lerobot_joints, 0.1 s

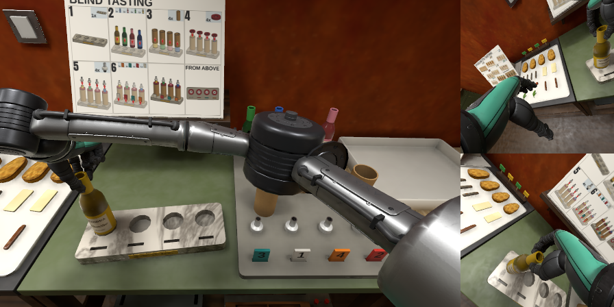R joints 86 1 -79 78 42 -92 79, 539 118 193, -1 1 -100, 99 -12 -1, 17, tips 15 30 124, 24 62 126, 7 62 125, -10 43 56, -22 42 51. L joints 79 99 -66 126 78 -62 32, 431 370 241, 0 0 -100, -100 0 0, 96, tips 15 12 123, 21 -106 124, 4 -106 125, -13 -107 122, -28 -104 102. Torso joints 270. Base. Head -22 33. Camera 126 -32 536, 72 -31 -62, -37 -93 4
{"right_j1.pos": 86.1, "right_j2.pos": 0.6, "right_j3.pos": -79.3, "right_j4.pos": 78.4, "right_j5.pos": 42.1, "right_j6.pos": -92.0, "right_j7.pos": 79.4, "right_grip.pos": 18, "right_thumb_x.pos": 14.6, "right_thumb_y.pos": 29.8, "right_thumb_z.pos": 123.9, "right_index_x.pos": 23.5, "right_index_y.pos": 62.2, "right_index_z.pos": 125.6, "right_middle_x.pos": 6.8, "right_middle_y.pos": 62.3, "right_middle_z.pos": 125.3, "right_ring_x.pos": -10.4, "right_ring_y.pos": 42.6, "right_ring_z.pos": 55.8, "right_little_x.pos": -22.0, "right_little_y.pos": 42.1, "right_little_z.pos": 50.8, "left_j1.pos": 78.8, "left_j2.pos": 98.7, "left_j3.pos": -65.7, "left_j4.pos": 126.3, "left_j5.pos": 77.8, "left_j6.pos": -62.4, "left_j7.pos": 32.3, "left_grip.pos": 100, "left_thumb_x.pos": 15.1, "left_thumb_y.pos": 12.0, "left_thumb_z.pos": 123.1, "left_index_x.pos": 21.1, "left_index_y.pos": -105.7, "left_index_z.pos": 124.2, "left_middle_x.pos": 4.0, "left_middle_y.pos": -106.2, "left_middle_z.pos": 125.3, "left_ring_x.pos": -12.5, "left_ring_y.pos": -106.9, "left_ring_z.pos": 121.5, "left_little_x.pos": -28.1, "left_little_y.pos": -104.4, "left_little_z.pos": 102.2, "t1.pos": 270.1, "forward.pos": 0.0, "left.pos": 0.0, "turn_left.pos": 0.0, "pan.pos": -21.6, "tilt.pos": 33.2}

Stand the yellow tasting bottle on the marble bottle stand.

{"right_j1.pos": 85.9, "right_j2.pos": 0.5, "right_j3.pos": -79.4, "right_j4.pos": 78.1, "right_j5.pos": 41.9, "right_j6.pos": -91.8, "right_j7.pos": 79.4, "right_grip.pos": 2, "right_thumb_x.pos": 15.1, "right_thumb_y.pos": 38.2, "right_thumb_z.pos": 121.9, "right_index_x.pos": 23.0, "right_index_y.pos": 56.5, "right_index_z.pos": 124.0, "right_middle_x.pos": 6.3, "right_middle_y.pos": 58.1, "right_middle_z.pos": 123.6, "right_ring_x.pos": -10.6, "right_ring_y.pos": 42.9, "right_ring_z.pos": 55.5, "right_little_x.pos": -21.6, "right_little_y.pos": 42.1, "right_little_z.pos": 50.8, "left_j1.pos": 78.8, "left_j2.pos": 98.7, "left_j3.pos": -65.7, "left_j4.pos": 126.3, "left_j5.pos": 77.7, "left_j6.pos": -62.4, "left_j7.pos": 32.3, "left_grip.pos": 100, "left_thumb_x.pos": 15.0, "left_thumb_y.pos": 12.0, "left_thumb_z.pos": 123.1, "left_index_x.pos": 21.1, "left_index_y.pos": -105.7, "left_index_z.pos": 124.2, "left_middle_x.pos": 4.0, "left_middle_y.pos": -106.2, "left_middle_z.pos": 125.3, "left_ring_x.pos": -12.5, "left_ring_y.pos": -106.9, "left_ring_z.pos": 121.5, "left_little_x.pos": -28.1, "left_little_y.pos": -104.4, "left_little_z.pos": 102.2, "t1.pos": 270.1, "forward.pos": 0.1, "left.pos": 0.0, "turn_left.pos": 0.0, "pan.pos": -21.4, "tilt.pos": 33.1}
